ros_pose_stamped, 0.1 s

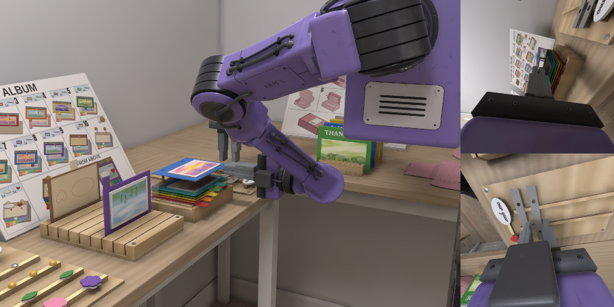R 480 -256 32, 0 0 -100, 100 -10 0, 24. L 410 -90 56, 100 -10 0, 0 0 -100, 1. Base. Camera -8 974 400, 35 -90 -26, -93 -37 1
right_pose: {position: {x: 0.4800, y: -0.2564, z: 0.0322}, orientation: {x: 0.741, y: 0.672, z: 0.001, w: 0.000}}
right_gripper: {position: 0.0237}
left_pose: {position: {x: 0.4096, y: -0.0896, z: 0.0556}, orientation: {x: -0.474, y: 0.524, z: -0.524, w: 0.475}}
left_gripper: {position: 0.0007}
base: {forward: 0.0000, left: 0.0000, turn_left: 0.000}

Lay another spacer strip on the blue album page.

right_pose: {position: {x: 0.4797, y: -0.2562, z: 0.0310}, orientation: {x: 0.741, y: 0.672, z: 0.001, w: 0.001}}
left_pose: {position: {x: 0.4103, y: -0.0894, z: 0.0555}, orientation: {x: -0.475, y: 0.525, z: -0.524, w: 0.474}}
left_gripper: {position: 0.0000}
